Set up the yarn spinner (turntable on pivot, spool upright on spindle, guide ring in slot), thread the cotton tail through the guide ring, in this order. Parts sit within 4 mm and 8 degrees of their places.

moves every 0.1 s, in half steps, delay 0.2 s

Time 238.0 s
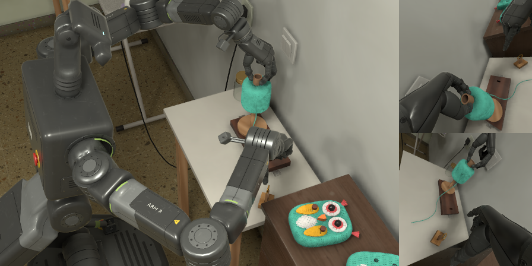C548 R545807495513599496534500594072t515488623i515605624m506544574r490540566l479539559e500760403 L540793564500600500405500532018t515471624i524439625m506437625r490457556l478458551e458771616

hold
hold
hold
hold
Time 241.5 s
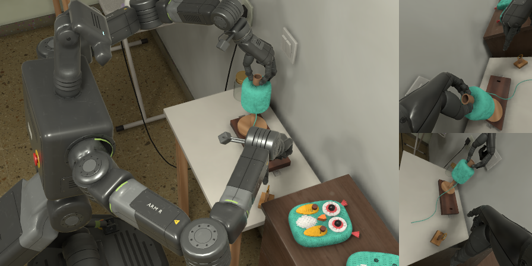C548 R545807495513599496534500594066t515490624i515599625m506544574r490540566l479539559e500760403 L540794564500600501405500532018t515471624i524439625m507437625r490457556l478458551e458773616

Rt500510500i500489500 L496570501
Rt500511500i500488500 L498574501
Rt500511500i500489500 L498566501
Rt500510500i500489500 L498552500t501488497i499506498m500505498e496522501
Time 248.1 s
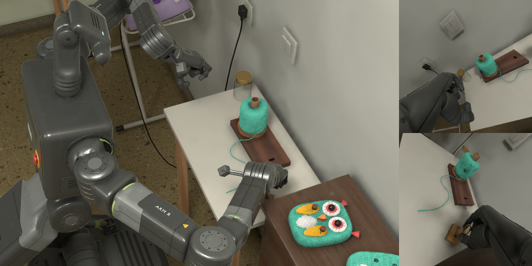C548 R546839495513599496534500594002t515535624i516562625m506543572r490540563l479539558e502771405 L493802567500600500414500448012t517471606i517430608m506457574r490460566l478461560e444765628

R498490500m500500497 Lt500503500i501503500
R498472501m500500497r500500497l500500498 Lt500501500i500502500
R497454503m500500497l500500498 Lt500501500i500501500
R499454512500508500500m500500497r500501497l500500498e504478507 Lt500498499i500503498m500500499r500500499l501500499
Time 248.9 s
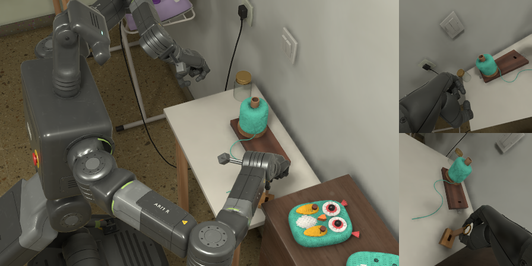C548 R547831498512599494543500590003t515535624i516562625m507544565r490541558l479540552e504767408 L493802567500600500414500448008t518469606i518437607m506456574r490460566l479461559e444765628

R508500551500538500500m500501499r500501499l500501499 Lt500501501i500498501m500500501l500500501
R508500549500538500500 Li499497501
R508500549500538498500m500501499r500502499
R508498549500540498500e532498570
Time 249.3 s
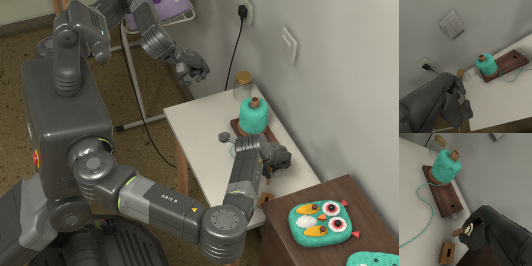C548 R549831509510599491565501576003t515535624i516562625m507544563r490542556l478542551e511767419 L493802567500600500414500448007t518469606i518437608m506456574r491460566l479461560e444765628

R508498551500540498500
R508498551500538500500
R508498549500538500500
R507500547500536500500
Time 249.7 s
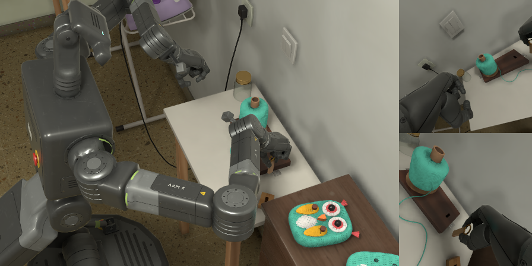C548 R551831519507599489583500556003t515535624i516562625m507545563r490543555l478542551e517767433 L493802567500600500414500448008t518469606i518437608m506456574r491460566l479461560e444765628

R507504547500532500500
R507508545500520500500
R507510539
R502506523
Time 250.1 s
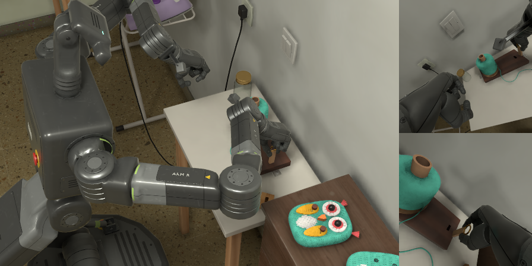C548 R552832529504599487593501537003t515535624i516562625m507545563r490543555l478542551e520769447 L493802567500600500414500448008t518469606i518437608m506456574r491460566l479461560e444765628

R500502510
R500498502500500498500
hold
hold
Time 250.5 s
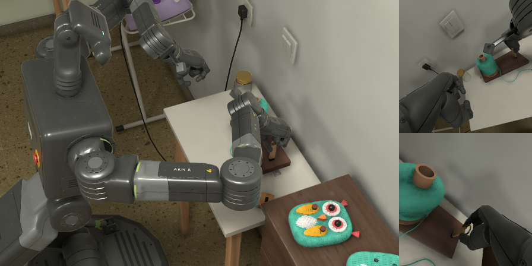C548 R553834532505599487593500536003t515535624i516562625m507545563r490543555l478542551e520770451 L493802567500600500414500448008t518469606i518437608m506456574r491460566l479461560e444765628

R497500497501502494500e500496498
R493504494504504491500e500500494
R493510494504504493500e500506494
R497514497e500510500
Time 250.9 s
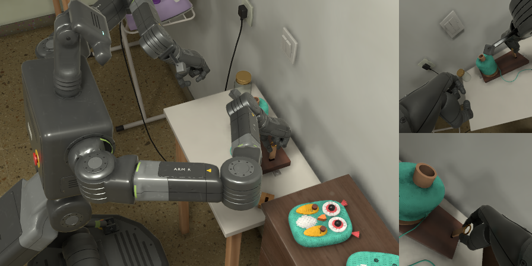C548 R553834532508599488594497535003t515535624i516562625m507545563r490543555l478542551e520770450 L493802567500600500414500448008t518469606i518437608m506456574r491460566l479461560e444765628

R499512498t503517494e501508504
hold
R498500500
hold
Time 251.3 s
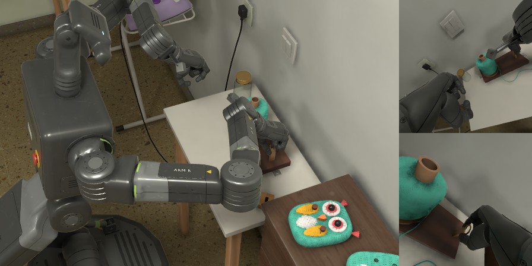C548 R552836531509599489594495534003t515535624i516562625m507545563r490543555l478542551e520771450 L493802567500600500414500448008t518469606i518437608m506456574r491460566l479461560e444765628

hold
R498508500t504525490i504476490r500500501
R498518500t505530487i505472487
R499524498t505530486
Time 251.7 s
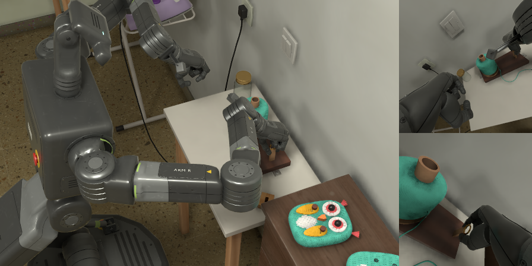C548 R552837531509599489594495534003t515535624i515561625m507545563r490543556l478542551e520771450 L493802567500600500414500448008t518469606i518437608m506456574r491460566l479461560e444765628

R499524498i506472487
Rr500500499
hold
R500502500
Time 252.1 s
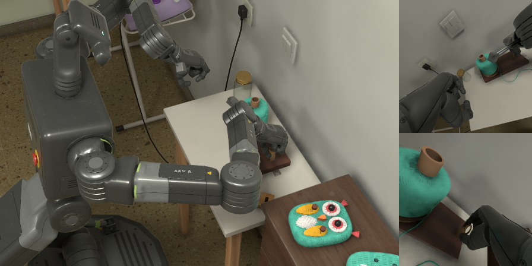C548 R552840531509599489594495534002t516536624i515561625m507545562r490543556l478542551e520773451 L493802567500600500414500448008t518469606i518437608m506456574r491460566l479461560e444765628

R500496500
R500494500
R498494500
R498494500
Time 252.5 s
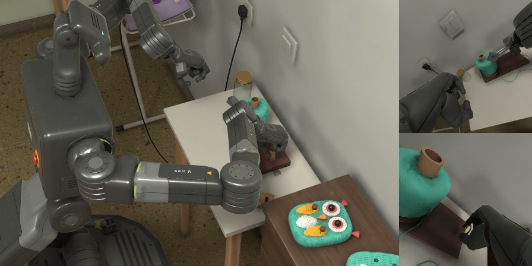C548 R552839531509599489594496534002t516536624i515561625m507545562r490543556l478542551e520773451 L493802567500600500414500448008t518469606i518437608m506456574r491460566l479461560e444765628

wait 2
R498498500t502515495i503485495
R498500500t499500500i500499500
Rt500499500i500501500
Rt500499500i499501500
Rt501499500i500502500
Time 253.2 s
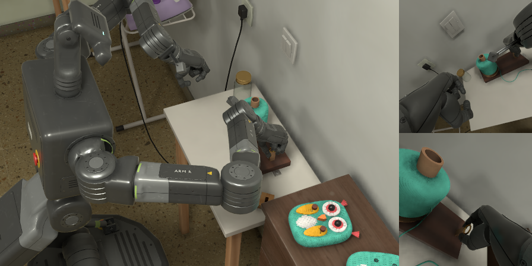C548 R552839531509599489594495534005t515534624i515563625m507545562r490543556l478542551e520773451 L493802567500600500414500448008t518469606i518437608m506456574r491460566l479461560e444765628

Rt501498500i500502500
R498496500t500489500i500509500m500499504r500498504l500499503
R498488500t500486500i500510500
R498466500t499489500i500507500m500500506r500498507l501498506
R498446501i500502500m500500506l500499503e499468496 L499500496500502500500
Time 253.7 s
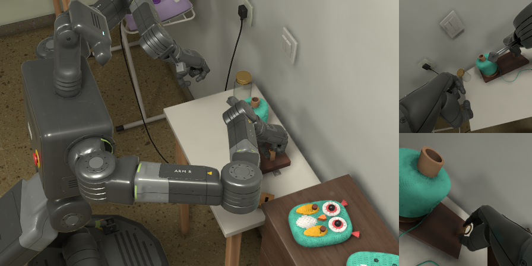C548 R552839531509599489594496534014t516528625i515569625m507544565r490542558l478541552e520773451 L493802567500600500414500448008t518469606i518437608m506456574r491460566l479461560e444765628

R498434501m500500506e499462498 L509510480500516500500e503486495
R498436500501500502500t500506500i500497500m500500505r500500504l501499504e498466493 L520524460500530500500e511488490
R503456486510498511500t500509500i500492500l501499504 L527530449500538500500e517500488
R511474474518498519500t500506500i500493500 L528532447500540500500
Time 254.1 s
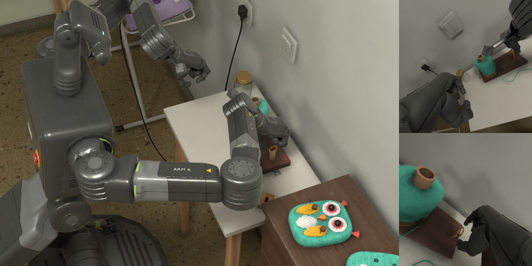C548 R552829532509599489594495534024t515520625i515573625m507544572r490541563l478540556e520766450 L494804565500600500411500454008t518469606i518437608m506456574r491460566l479461560e445763627

R515486465523496524500t500508498i501491498m499500500r500500499l500501500 L528532447500540500500
R516486463525496525500t500501500i500498500m500500501r500499500 L528530447500540498500
R515488465525496525500t500503500i500496500 L527530449500538498500
R515490465525496525500i500499501r500500501l500500501 L527530449498538500500
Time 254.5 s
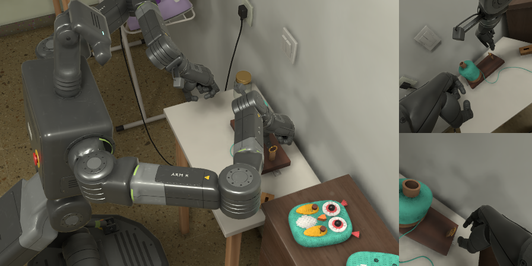C548 R554824527496600501593503536010t515530624i516564625m506544574r490541566l479539559e518767438 L500810554499600500402500480008t518469606i518437608m506456574r491460566l479461560e450767624

R515488467525496525500t500504499i500495499m499500500l500499500 L527532451498538500500
R515488467525496525500t501516495i502484495m500500497r500501498l500500498 L527532451498540500500
R515488467525496523500t500502500i500498500m500500499r500500499l501500500 L527532451500540498500e519518482
R514490468523498522500t501508498i501493498m500500498r500500498l500500499 L527530449499540498500e522516477
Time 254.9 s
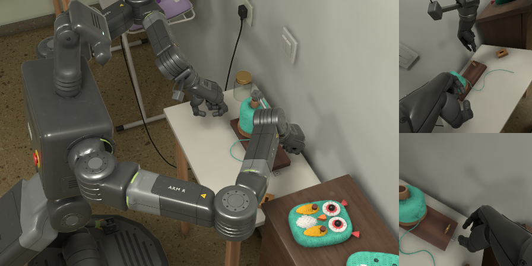C548 R557822521478596518591513540005t515532624i516561625m506544574r490540566l479539559e515771427 L506817544500600500400500507008t518469606i518437608m506456574r491460566l479461560e454772620

R507492479515498514500t499493503i498508503m500500502r500500501l500500501 L527530449498538500500
R502496492i499506502l500500501 L527532451498538500500
Ri499507502 L527530451500540500500
L524530452500538500500
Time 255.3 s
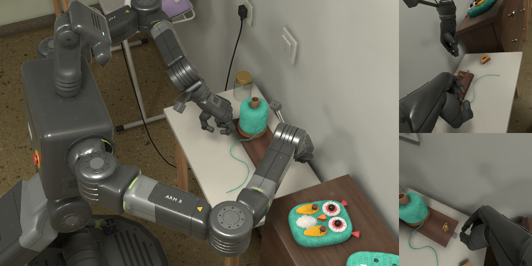C548 R559821516466589530588519544000t515537623i516557625m506544573r490540565l479539559e513773422 L512824534500600500406499534008t518469606i518437608m506456574r491460566l479461560e459776615

L527530451499538498500
L527532451499540498500
L527530451498540500500
L527530451500538500500
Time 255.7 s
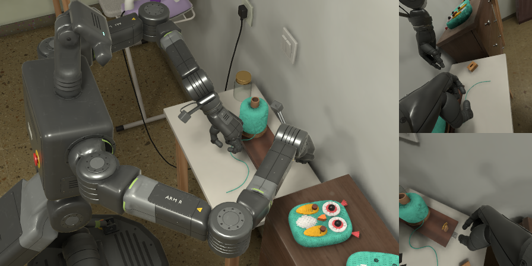C548 R559821516466589530588519544005t515533625i516561626m506544575r490540566l479539559e513773422 L518831524500600500419500559008t518469606i518437608m506456574r491460566l479461560e464780608

L526532453500538500500e527516451
L523534456499538498500e525520449
L519540466499530498500
L512550476499520498500
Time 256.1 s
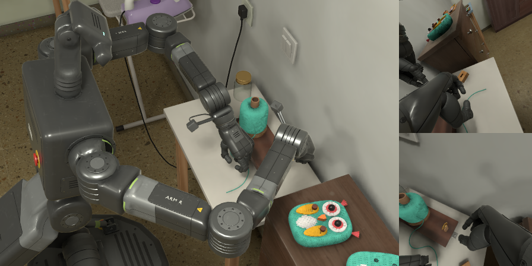C548 R559821516466589530588519544005t515533625i516561626m506544575r490540566l479539559e513773422 L524838514499600501438499578008t518469606i518437608m506456574r491460566l479461560e470783598

L505560487
L499560496500502500500
L498548501
L498532501
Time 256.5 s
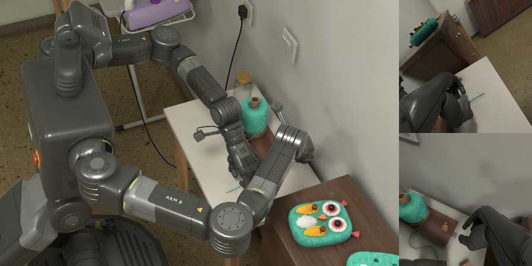C548 R559821516466589529588519544005t515533625i516561626m506544575r490540566l479539559e513773423 L527849509500600500448500585008t518469606i518437608m506456574r491460566l479461560e470791593

L498514501
L498504501
L496504501
hold
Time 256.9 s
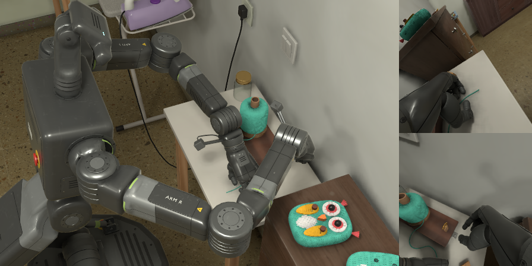C548 R559820516466589529588519544005t515533625i516561626m506544575r490540566l479539559e513773423 L527854509500600500448500585007t518469606i518438607m506456574r491460566l479461560e470793592

hold
Lt500495500i500504501
L495502503
hold
Li501504500
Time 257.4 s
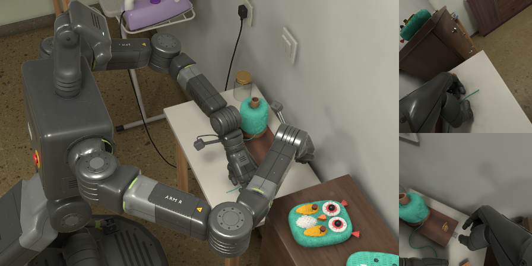C548 R559821516466589530588519544005t515533625i516561626m506544575r490540566l479539559e513773423 L527854509500600500448500585003t518466606i518440607m506456574r491460566l479461560e470793592

Lt500499500i501504500
Lt500499501i501504501
Lt500498500i500504501
Lt500498500i500504501
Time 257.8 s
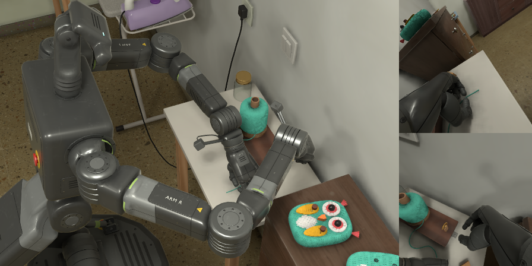C548 R559821516466589530588519544005t515533625i516561626m506544575r490540566l479539559e513773423 L527854509500600500448500585000t518464606i519444607m506456574r491460566l479461560e470793593

Lt500497500i500504500
Lt500497500
Lt500496500
Lt500496500i500502501
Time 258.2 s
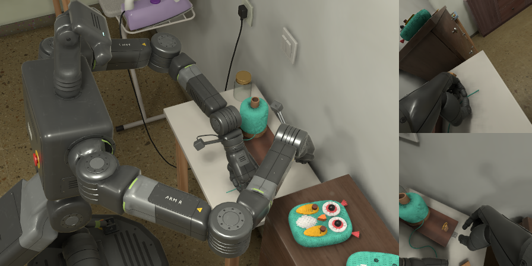C548 R559821516466589530588519544005t515533625i516561626m506544575r490540566l479539559e513773423 L527854509500600500448500585000t518461606i519447607m506456574r491460566l479461560e470793593

Lt500500499i500501500
Lt500498498i500503499m500500499r499500499l500500498
Lt501495496i501506497m500500497r499500497l501500497
L497500503t501494497
L497488503m500500497r500500497l501499497
L497476503500498500500m500500497r500500497e503480505
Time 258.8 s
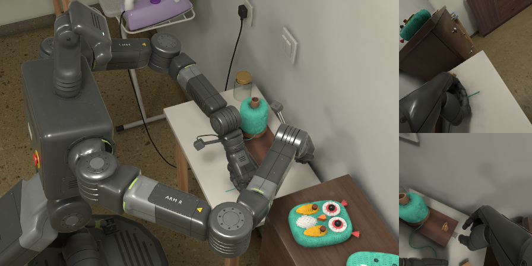C548 R559821516466589530588519544005t515533625i516561626m506544575r490540566l479539559e513773423 L527854509500600500448500585000t518460606i519448607m506456572r490460564l479461558e470793593

L498460501497486497500m500500497l500500498
L498452501495474495500t501493496m500500497r500500497l500500498
L498456508493466494500m500500497l500500498
L501460513494464492500m500500497r500499497l500499498
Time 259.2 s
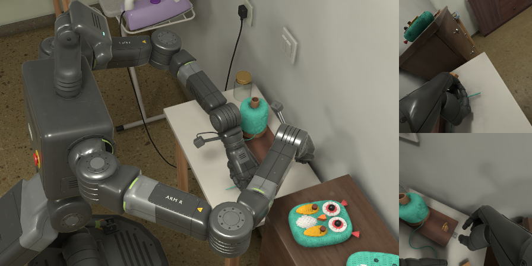C548 R559820516466589530588519544005t515533625i516561626m506544575r490540566l479539559e513773423 L527849509501600499443502582000t518460606i519449607m506456569r490460561l479460555e470789595

L505468520494462492500m500500497l500499498
L508470525494462490500m500500497r500499498l500499498
L511476530494462490500r500499498
L511478532494464490500m500499498l500499499
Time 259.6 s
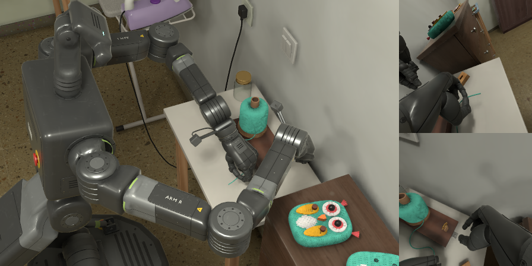C548 R559820516466589530588519544005t515533625i516561626m506544575r490540566l479539559e513773423 L528842512507600495424508565000t518460606i519449607m506456565r490459558l478459552e468788600

L513480532494464490500r500499499
L513480532494464490500r500498499e491508510
L513480532494462490500
L513480532495462488500
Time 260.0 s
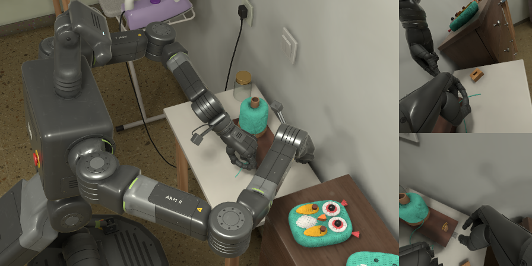C548 R559821516466589530588519544005t515533625i516561626m506544575r490540566l479539559e513773423 L531838518515599494411516543000t518460606i519449607m506455563r490458556l478458551e465791603

L514484534497464489500
L516488533499464487500
L516492533500464485500
L516494533500466484500
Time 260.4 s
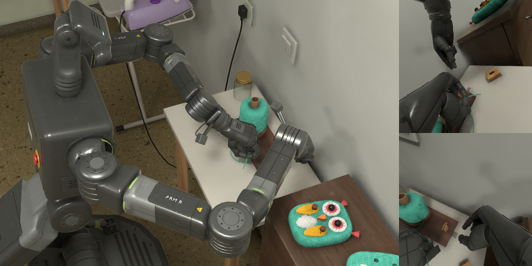C548 R559821516466589530588519544005t515533625i516561626m506544575r490540566l479539559e513773422 L535834525524597496405524519000t518460606i519449607m506455563r490457555l478458551e464794603

L518496535502466484500e503512488
L520498536502464484500e506510483
L522498534502464484500
L521500532502466484500
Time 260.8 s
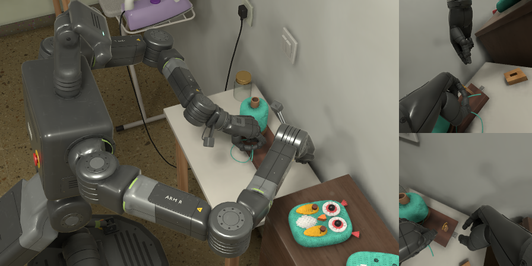C548 R559821516466589529588519544005t515533625i516561626m506544575r490540566l479539559e513773423 L539833532534594503406534495000t518460606i519449607m506455563r490457555l478458551e464797601

R497498503 L520500534503466486500
L519498532503468486500
R495498503 L513498522500478490500
hold
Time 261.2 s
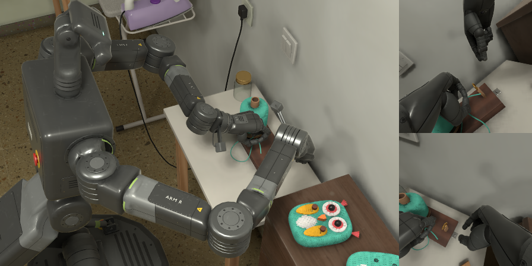C548 R559821516466589529588519544005t515533625i516561626m506544575r490540566l479539559e513773423 L544833539542590514414544474000t518460606i519449607m506455563r490457555l478458551e465800596

L499498504500498498500
hold
hold
hold
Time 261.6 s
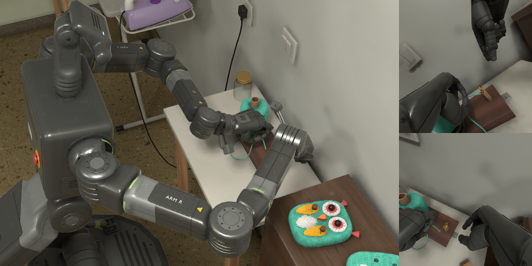C548 R558821516466589529588519544005t515533625i516561626m506544575r490540566l479539559e513773423 L546833541544588517418547468000t518460606i519449607m506455563r490457555l478458551e466801595

L515502508
L530504514
L529504507e508492492
L516502494
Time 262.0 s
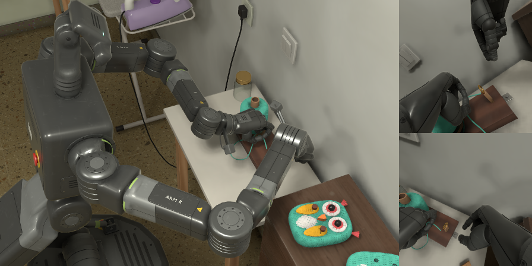C548 R558821516466589530588519544005t515533625i516561626m506544575r490540566l479539559e513773423 L549834542544588517418547468000t518460606i519449607m506455563r490457555l478458551e466801595

L508502485
R498498501 L504502483
R494510507 L503504480
R493522513e504502509 L503506480
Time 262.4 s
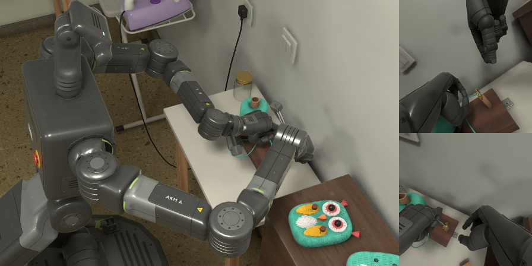C548 R559821516466589530588519544005t515533625i516561626m506544575r490540566l479539559e513773423 L552835540544588517418547468000t518460606i519449607m506455563r490457555l478458551e468800592

R490528516 L502506482
R490522514 L502502484
R491516510 L501500488
hold
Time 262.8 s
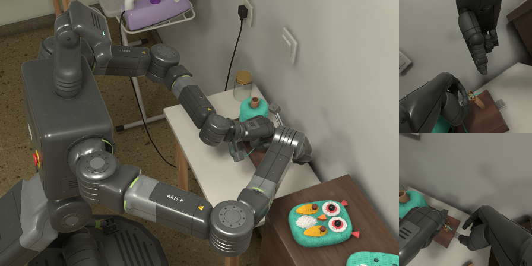C548 R557826519466589529588519544005t515533625i516561626m506544575r490540566l479539559e514774424 L553837536544588517418547468000t518460606i519449607m506455563r490457555l478458551e469801588

R497500503 L498498501
R498498501
L498498501
hold
